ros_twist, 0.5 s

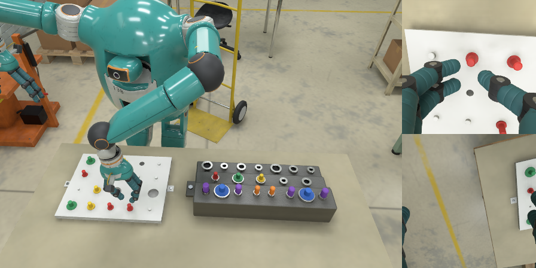R 340 -285 276, 0 0 -100, 0 100 0, 126, tips 0 -75 146, 12 74 147, -12 74 147. L 500 118 79, 4 11 -99, 17 -98 -10, 18, tips 0 18 145, 12 -17 147, -12 -16 146. Base. Camera 960 456 830, -71 -17 -69, -23 97 0

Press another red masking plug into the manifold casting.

right_twist: {linear: {x: 0.000, y: 0.000, z: 0.000}, angular: {x: 0.00, y: 0.00, z: 0.00}}
right_gripper: {position: 0.126}
right_thumb: {thumb_x: 0.000, thumb_y: 0.000, thumb_z: 0.000}
right_index: {index_x: 0.000, index_y: 0.000, index_z: 0.000}
right_middle: {middle_x: 0.000, middle_y: 0.000, middle_z: 0.000}
left_twist: {linear: {x: -0.002, y: -0.001, z: -0.068}, angular: {x: 0.00, y: 0.00, z: 0.00}}
left_gripper: {position: 0.009}
left_thumb: {thumb_x: 0.000, thumb_y: -0.005, thumb_z: 0.000}
left_index: {index_x: 0.000, index_y: 0.012, index_z: -0.002}
left_middle: {middle_x: 0.000, middle_y: 0.006, middle_z: 0.000}
cmd_vel: {linear: {x: 0.000, y: 0.000}, angular: {z: 0.000}}
